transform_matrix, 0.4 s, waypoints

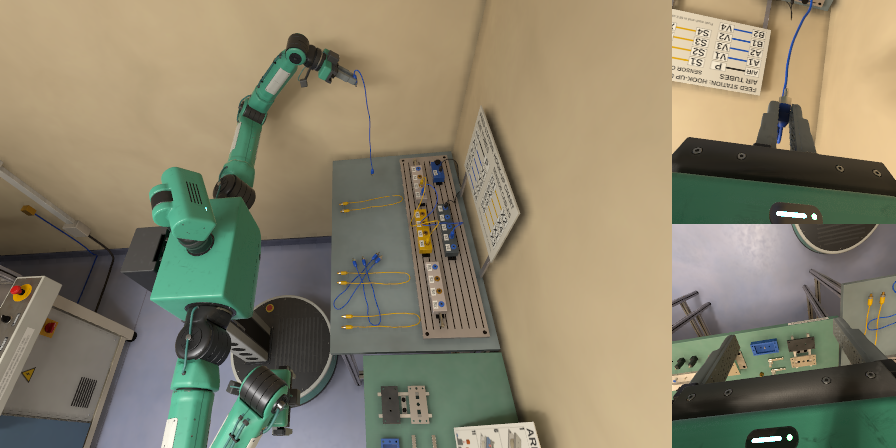R 299 -385 373, 0 0 -100, 0 100 0, 110. L 500 590 580, 80 0 -60, 0 100 0, 13. Base. Camera 527 -484 1298, -10 55 -83, 99 0 -12
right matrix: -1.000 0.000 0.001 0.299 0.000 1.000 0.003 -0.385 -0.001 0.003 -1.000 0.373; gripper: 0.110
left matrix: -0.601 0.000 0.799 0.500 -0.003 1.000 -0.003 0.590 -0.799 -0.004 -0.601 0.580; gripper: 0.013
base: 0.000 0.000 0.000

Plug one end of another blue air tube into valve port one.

right matrix: -1.000 0.001 -0.001 0.299 0.001 1.000 -0.001 -0.386 0.001 -0.001 -1.000 0.373
left matrix: -0.613 0.003 0.790 0.500 0.002 1.000 -0.003 0.589 -0.790 -0.001 -0.613 0.581; gripper: 0.000
